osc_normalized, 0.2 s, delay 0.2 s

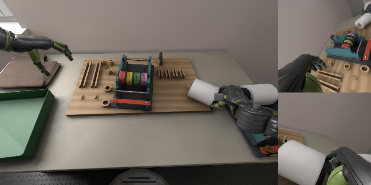R 447 -350 66, 44 9 -89, 79 -51 34, 46, tips 15 5 124, 15 87 125, 6 45 63, -10 43 56, -22 42 51. L 487 302 220, 6 -19 -98, -70 69 -18, 84, tips 15 3 124, 21 -96 125, 4 -97 125, -13 -96 121, -27 -95 107. Base. Head 0 52. Camera 97 0 546, 62 0 -78, 0 -100 0

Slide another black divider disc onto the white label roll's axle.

[-0.001, 0.001, -0.005, 0.000, 0.000, 0.000, 0.37, 0.000, 0.000, 0.000, 0.000, 0.000, 0.000, 0.000, 0.000, 0.000, 0.000, 0.000, 0.000, 0.000, 0.000, 0.000, 0.000, 0.000, 0.000, 0.000, 0.000, 0.000, -0.76, 0.000, 0.000, 0.000, 0.000, 0.000, 0.000, 0.000, 0.000, 0.000, 0.000, 0.000, 0.000, 0.000, 0.000, 0.000, 0.000, 0.000, 0.000, 0.000, 0.000]
